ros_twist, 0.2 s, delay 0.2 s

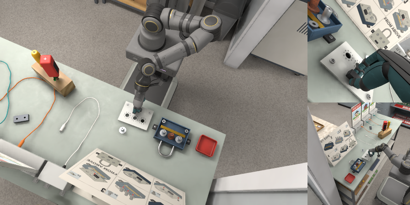R 436 94 25, 7 2 -100, 100 5 7, 9, tips 12 27 105, 16 48 106, 4 49 106. Base. Camera 779 216 990, -39 -7 -92, -39 92 9

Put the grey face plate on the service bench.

twist: {linear: {x: 0.000, y: 0.000, z: 0.000}, angular: {x: 0.00, y: 0.00, z: 0.00}}
gripper: {position: 0.000}
thumb: {thumb_x: 0.000, thumb_y: 0.000, thumb_z: 0.000}
index: {index_x: 0.005, index_y: 0.002, index_z: 0.001}
middle: {middle_x: 0.000, middle_y: 0.000, middle_z: 0.000}
cmd_vel: {linear: {x: 0.000, y: 0.000}, angular: {z: 0.00}}
